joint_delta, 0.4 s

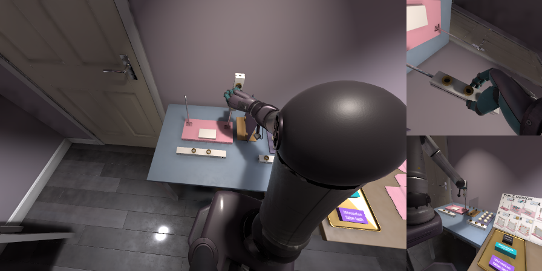R joints -54 18 -48 127 -55 -62 -39, 518 226 297, 93 27 -25, -28 96 1, 30, tips 15 23 124, 24 68 125, 7 68 125, -10 43 56, -22 42 51. Torso joints 633. Base. Camera 5 180 745, 49 19 -85, 36 -93 0

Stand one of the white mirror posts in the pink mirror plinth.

R560687560517625342407485t503535487i498482494m498483493r500499500l500500500 T501
